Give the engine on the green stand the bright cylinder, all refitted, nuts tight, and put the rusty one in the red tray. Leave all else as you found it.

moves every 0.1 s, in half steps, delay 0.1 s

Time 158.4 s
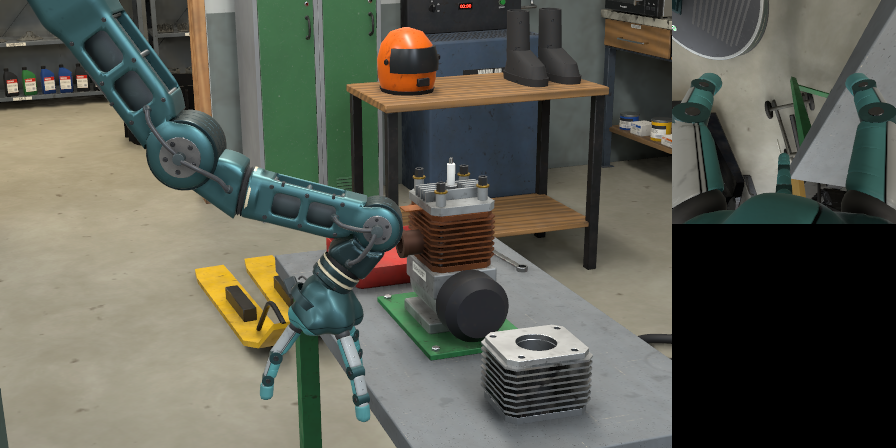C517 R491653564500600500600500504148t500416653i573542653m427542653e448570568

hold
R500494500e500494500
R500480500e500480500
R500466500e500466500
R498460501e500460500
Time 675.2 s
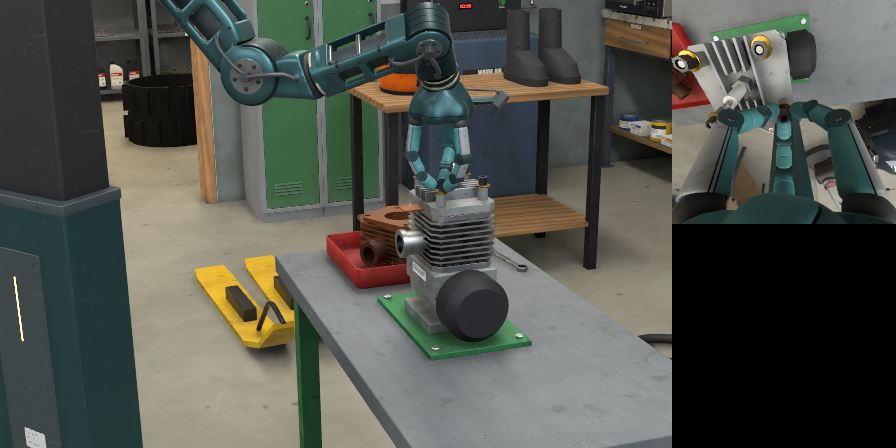C517 R536598626500600500469500405015t500485652i515509652m488507653e468554627

R502500499500542500500t500512494i485492492m514492491
R502498499500588500500t500507496i493496496m509495494
R500498500499606498500t500508496i493496496m510494494
R500498500499608498500t500506497i494497497m508495495
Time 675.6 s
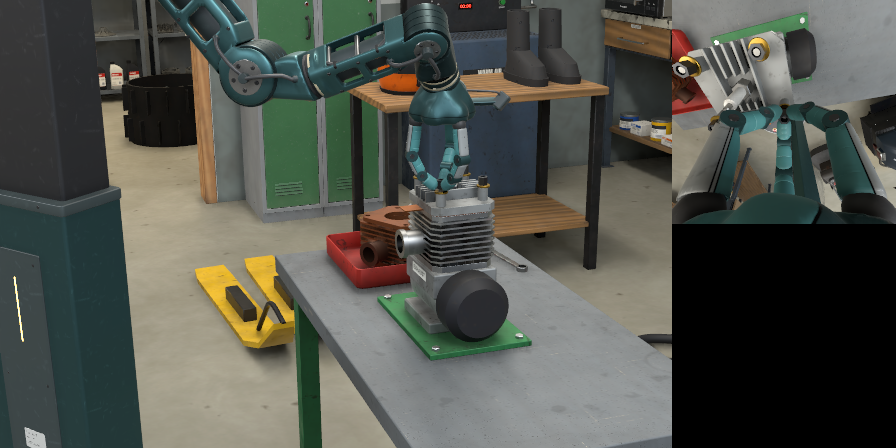C517 R536598626499600500448500415008t500488651i511506650m489506652e465556628

R500498500500608500500t500502499i498499499m503498499
R500498500500594500500t500499500i501500500m499500500
R500498500499518498500t500499500
R500500500500436500500t500498500i501501500m499501500
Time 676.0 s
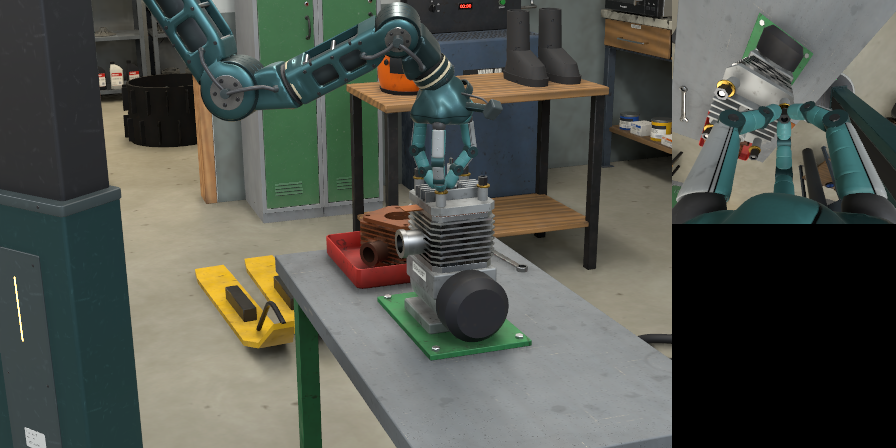C517 R536598626500600500403500476011t500487652i512507651m488507652e458562634

R499500498500398500500m499501500
R500500500500390500500t500499501i503501502m502499501
R500500500500392500500t500503499i497498499m505497498
R500500500500398500500t500508496i491495495m511494494
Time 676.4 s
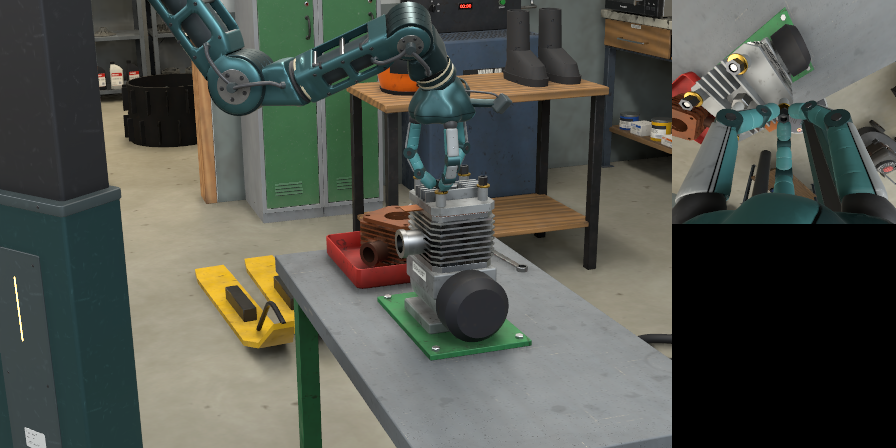C517 R536598626500600499435499424015t500485652i514508651m487508653e463558629

R500500500503436501500t500512494i486492492m514492491
R502498499501486502500t500510495i489494494
R502498499500542500500t500507497i492495496m510494494
R500498500499586498500t500505498i495497497m508495495
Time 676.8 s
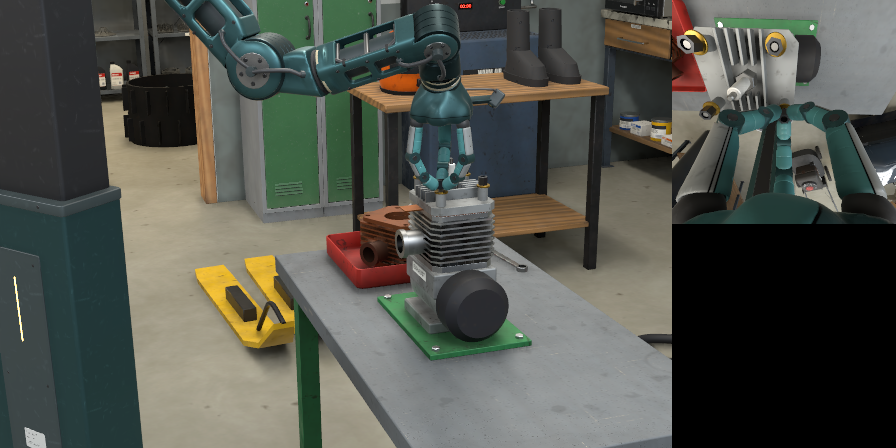C517 R536598626500600500477500403008t500488651i511506650m489506651e469553627

R500498500499606498500t500506497i493496496m510494494
R500498500500610500500t500506498i494497497m508495496
R500498500500610500500t500502499i498499499m503498499
R500498500499594498500t500499500i500500499m499500500
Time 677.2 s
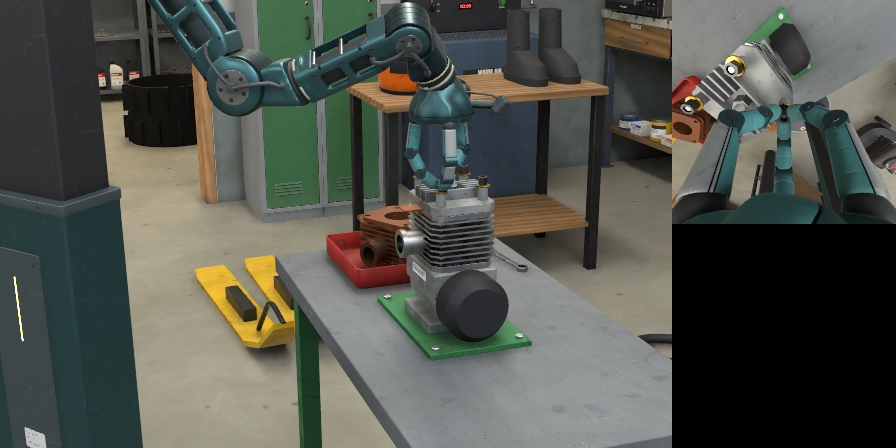C517 R536598626499600500418500443009t500487651i511506650m489506652e460560631

R500500500499518498500i501501500m499501500
R500500500500434500500t500498500i501501500
R500500500501396502500
R502500499501392502500t500499501i501500502m502499501
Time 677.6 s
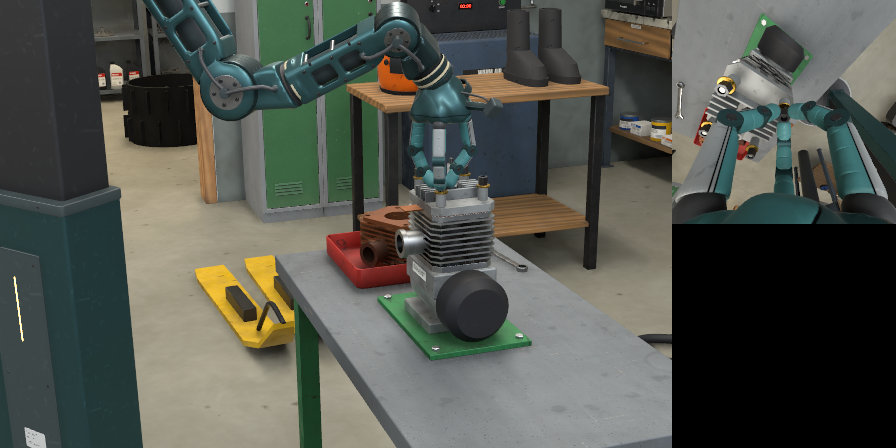C517 R536598626500600500410500456013t500486652i513507651m487507652e459561632

R502500499500392500500t500499501i501501502
R500500500502400499500t500503499i497498499m505497497
R499500503503436501500t500508496i491495495m511494493
R500500500501484502500t500511494i487493492m515492490
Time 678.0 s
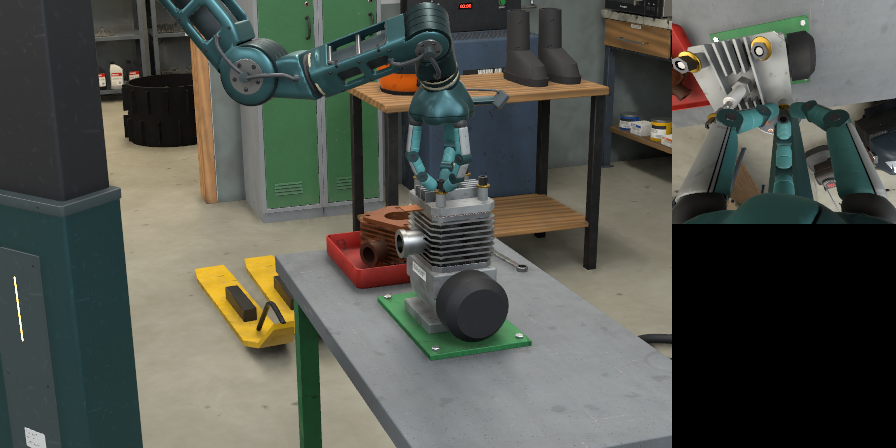C517 R536598626500600500469500405013t500485652i513508652m488507653e468554627

R500498500500542500500
R500498500500588500500t500506497i493496495m511494493
R500498500500606500500t500507496i492495495m512493492
R500498500499608498500t500506497i493496496m510494494
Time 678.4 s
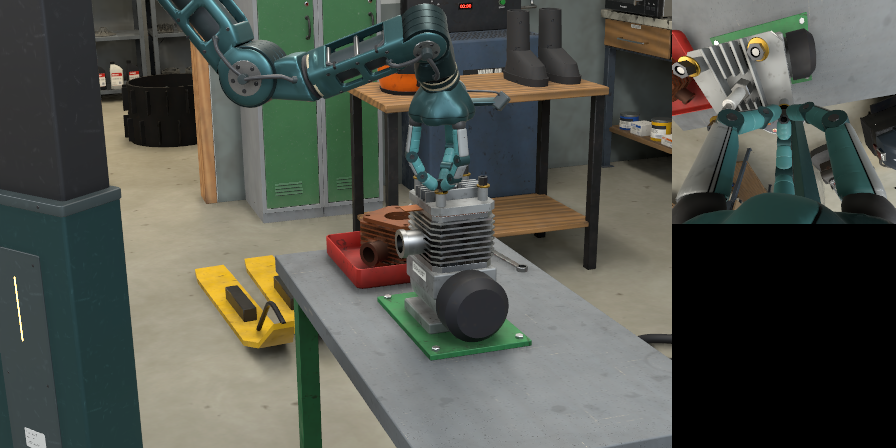C517 R536598626499600500447500415008t500488651i511506650m489506652e465556628

R500498500497608499500t500502499i497499499m503498498
R500498500500594500500t500499500i500500501m499500500
R501498502500518500500t500499500i501501500m499501500
R500498500500434500500t500498500
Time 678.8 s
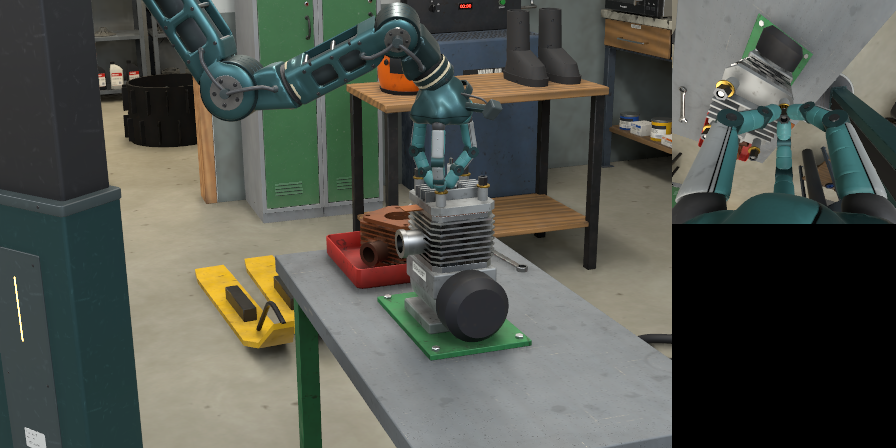C517 R536598626500600500403500477011t500487651i512507651m488507652e458562634

R500500500500398500500t500499500i500500499
R500502500500392500500t500500502i503501502m501499501
R500500500501390502500t500502502i503502502m499500501
R500500500503400501500t500499500i500500501m502499499
